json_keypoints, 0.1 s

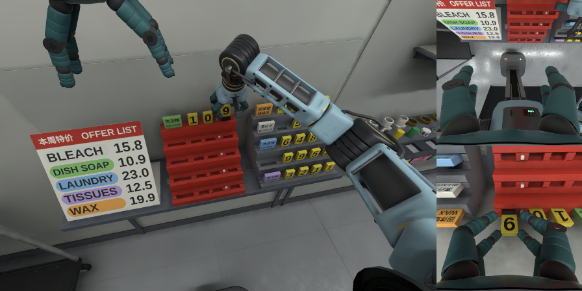R 610 -143 1064, 38 -1 -92, 0 100 -1, 35, tips 19 -26 131, 19 26 131, -19 22 132, -19 -21 132. L 418 69 1319, 0 0 -100, 0 -100 0, 112, tips 19 66 131, 19 -66 131, -19 -66 131, -19 66 131. Base. Head -11 49. Camera 131 -16 1451, 65 -13 -75, -20 -98 0
{"right": {"points": [563.9, -142.3, 1174.3, 610.1, -170.7, 1063.7, 610.1, -115.3, 1063.4], "thumb": [18.6, -26.1, 131.1], "index": [18.6, 25.5, 131.3], "middle": [-18.6, 21.9, 131.9], "ring": [-18.6, -21.3, 131.6]}, "left": {"points": [418.5, 68.6, 1439.3, 418.5, 2.8, 1319.3, 418.3, 134.5, 1319.3], "thumb": [18.6, 66.1, 131.0], "index": [18.6, -66.1, 131.0], "middle": [-18.6, -66.1, 131.0], "ring": [-18.6, 66.1, 131.0]}, "base": [0.0, 0.0, 0.000], "head": [-0.201, 0.849]}

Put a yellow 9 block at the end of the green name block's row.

{"right": {"points": [564.7, -143.0, 1168.4, 611.3, -171.2, 1057.9, 611.3, -115.6, 1057.7], "thumb": [18.6, -25.7, 131.4], "index": [18.6, 25.8, 131.5], "middle": [-18.6, 9.0, 127.9], "ring": [-18.6, -7.8, 127.5]}, "left": {"points": [418.0, 68.4, 1439.4, 418.1, 2.5, 1319.5, 417.9, 134.2, 1319.4]}, "base": [0.0, -0.2, 0.000], "head": [-0.200, 0.847]}
